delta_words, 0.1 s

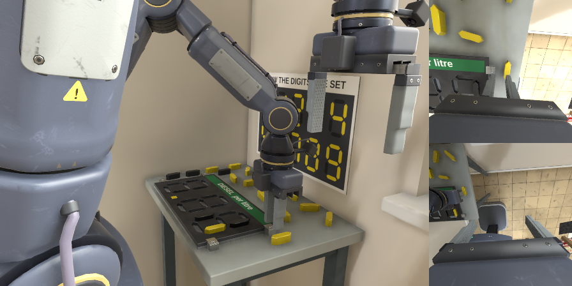R 171 83 382, 0 100 0, 44 0 -90, 110. L 126 319 591, 0 100 0, 40 0 -92, 22. Base. Camera 360, 0 25 97, 100 0 0

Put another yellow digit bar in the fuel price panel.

R right 0 L right 16 down 7 near 9 tipaway 0 B500500500
